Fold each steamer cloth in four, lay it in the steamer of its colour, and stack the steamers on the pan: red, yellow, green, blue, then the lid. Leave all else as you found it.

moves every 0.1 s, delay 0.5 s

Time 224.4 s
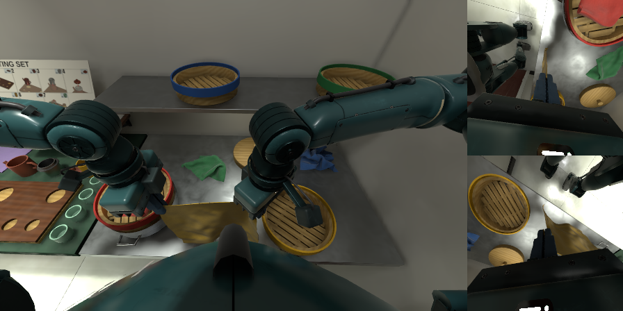C546 R514589292500600500427500432002e588529305 L461589294514599500503500600002e383515277 E500546

hold
hold
hold
hold
hold
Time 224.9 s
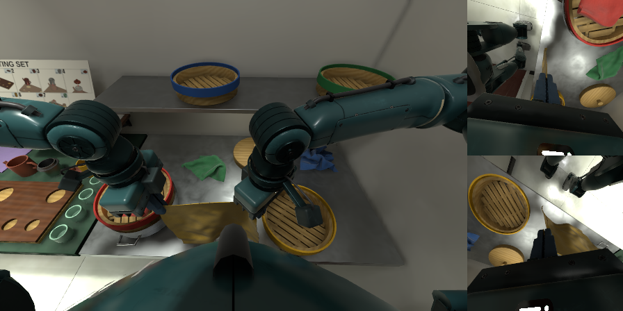C546 R514589292500600500427500432002e588529305 L461589294514599500503500600002e383515277 E500546

hold
hold
hold
B495499496
B485496488
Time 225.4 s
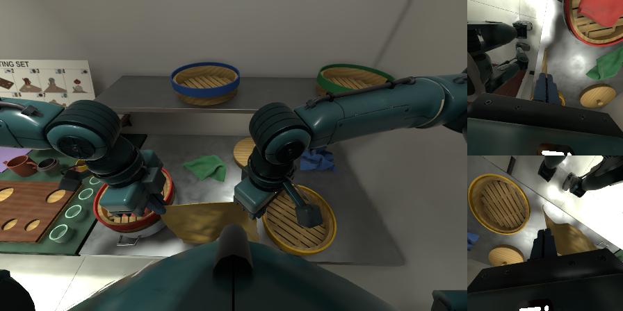C546 R514589292500600500427500432002e588529305 L461589294514599500503500600002e383515277 E500546

B476493482
B476493482
B486496490
R499500502
hold
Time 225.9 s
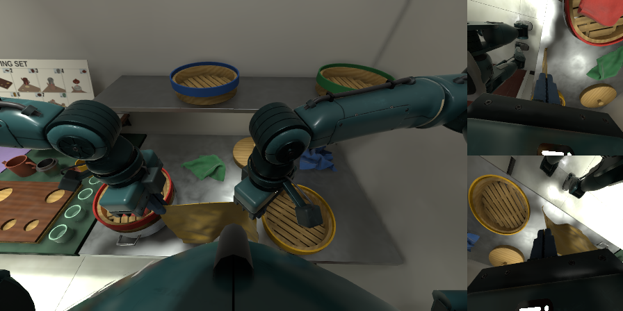C546 R514589292500600500427500432002e588529305 L461589294514599500503500600002e383515277 E500546

hold
hold
hold
hold
hold
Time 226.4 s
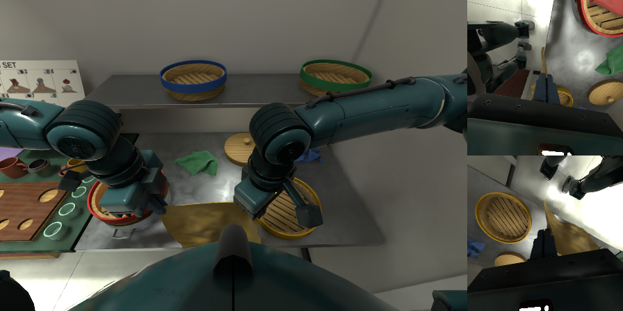C546 R514589292500600500427500432002e588529305 L461589294514599500503500600002e383515277 E500546

hold
hold
R500500500 L500500500
hold
hold
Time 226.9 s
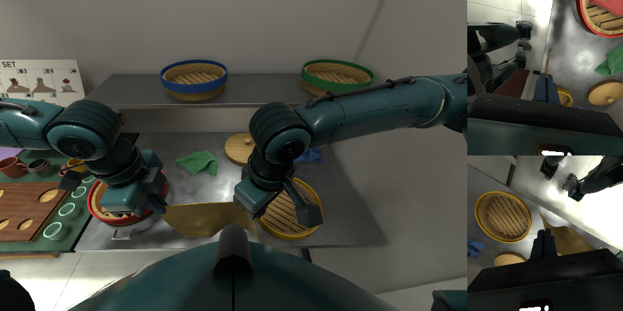C546 R514589292500600500427500432002e588529305 L461589294514599500503500600002e383515277 E500546

hold
hold
hold
hold
hold
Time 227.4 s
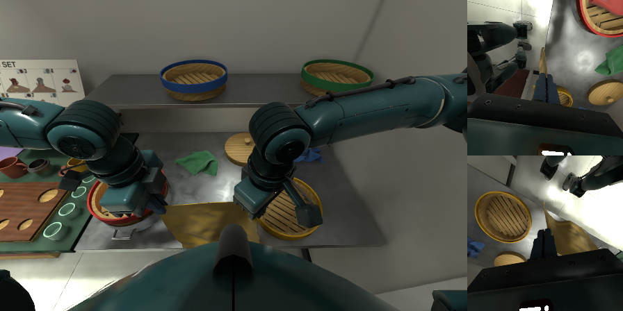C546 R514589292500600500427500432002e588529305 L461589294514599500503500600002e383515277 E500546

hold
hold
hold
hold
hold
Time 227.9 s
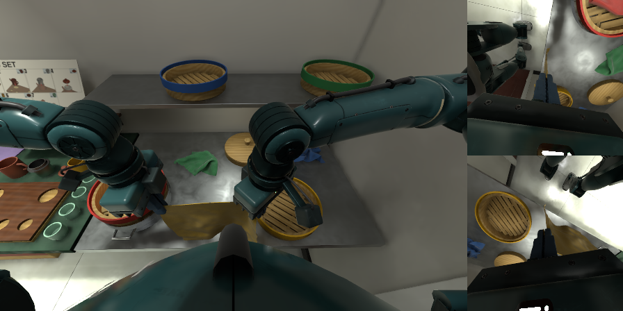C546 R514589292500600500427500432002e588529305 L461589294514599500503500600002e383515278 E500546

hold
hold
hold
hold
hold
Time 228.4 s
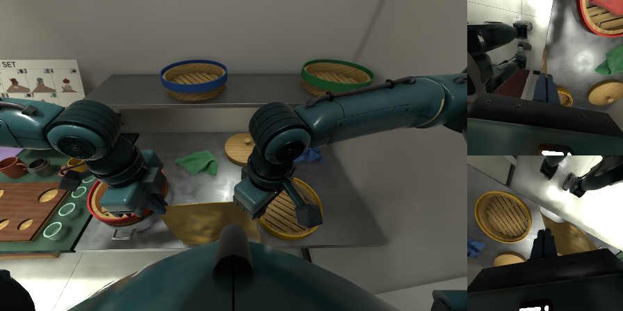C546 R514589292500600500427500432002e588529305 L461589294514599500503500600002e383515278 E500546

hold
hold
hold
hold
hold
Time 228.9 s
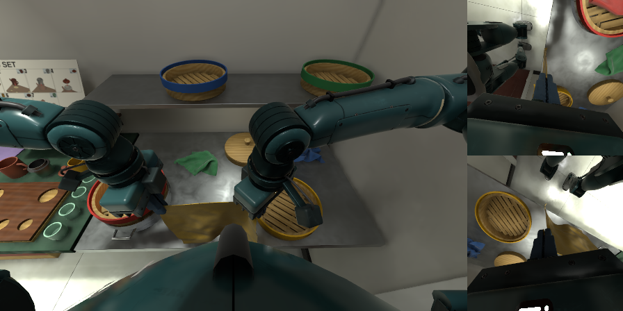C546 R514589292500600500427500432002e588529305 L461589294514599500503500600002e383515277 E500546

hold
hold
hold
hold
hold
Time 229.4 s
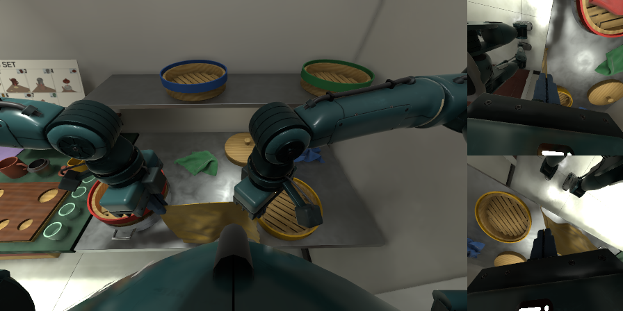C546 R514589292500600500427500432002e588529305 L461589294514599500503500600002e383515277 E500546

hold
hold
hold
hold
hold
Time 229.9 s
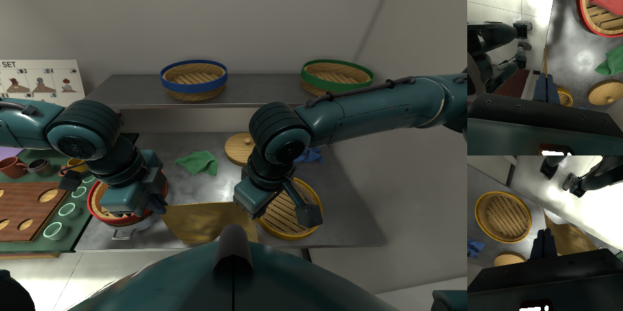C546 R514589292500600500427500432002e588529305 L461589294514599500503500600002e383515277 E500546

hold
hold
R496502495497499500500 L495502494497499500500
R491504490493498500500 L490504487493499500500
R487508486488497500500 L486508481488498500500
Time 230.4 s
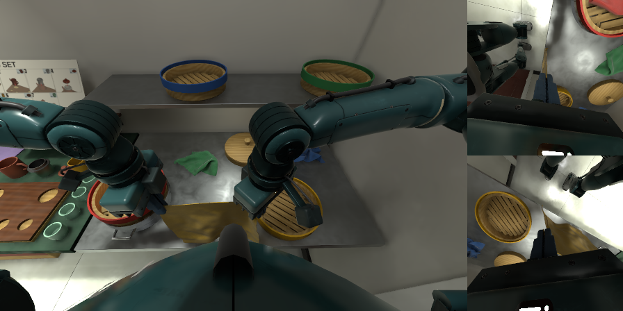C546 R514589292500600500427500432002e588529305 L461589294514599500503500600002e383515278 E500546

R486513486486497500500 L485513480486498500500
R491520490489498500500 L490519486489498500500
R496525496494498500500 L495525494494499501500
R500530500499499500500 L499529500499499501500
R501531503502500500500 L500531503501500500500e500518508
